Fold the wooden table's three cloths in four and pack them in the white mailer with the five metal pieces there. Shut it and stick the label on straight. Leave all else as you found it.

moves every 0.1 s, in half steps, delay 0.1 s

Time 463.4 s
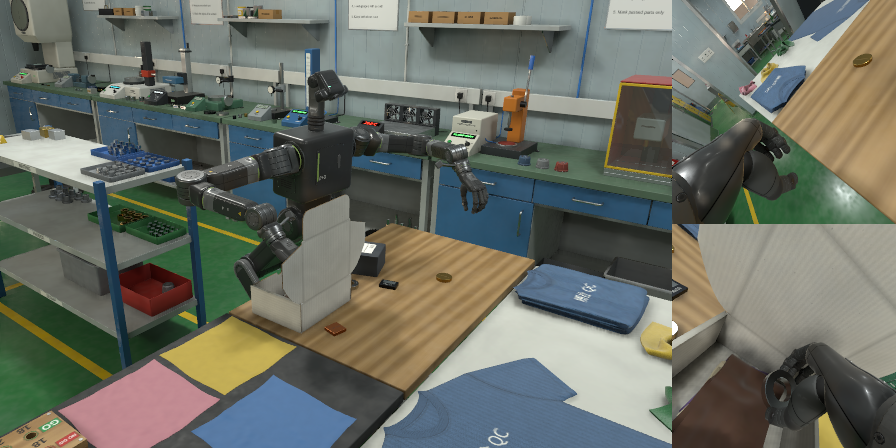C522 R478689608511599492579486441054t516510625i521578625m503579626r488573621l473574609e390636671 L630681752504600492450509586030t515476625i521431625m504431625r487430622l472428609e593643851

R500508500500500500500
R499498502
hold
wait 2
R502496501t500529495i500483497m501488497
R503496502
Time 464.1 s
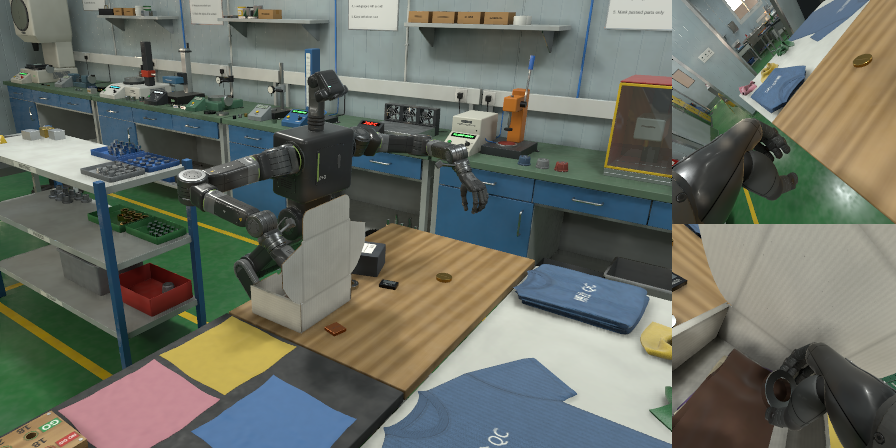C522 R478692608511599492579486441054t516510625i521578625m503579626r488573621l473574609e391635670 L630681752504600492450509586030t515476625i521431625m504431625r487430622l472428609e593643851

hold
R503496502
hold
hold
R502500501
R502504501
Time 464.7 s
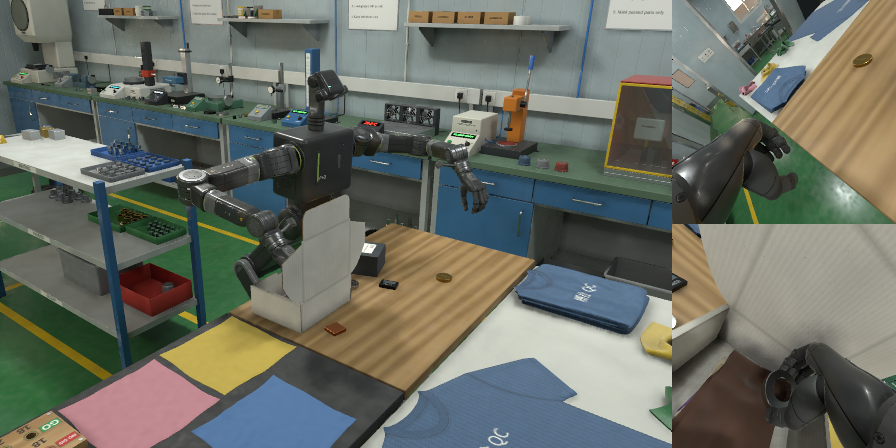C522 R479692608511599492579486441054t515510625i521578625m504579626r488573621l473574609e391635670 L630681752504600492450509586030t515476625i521431625m504431625r487430622l472428609e593643851

R500508500502500501500
R500508500
R500510500500500503500
R502510501
R502510501
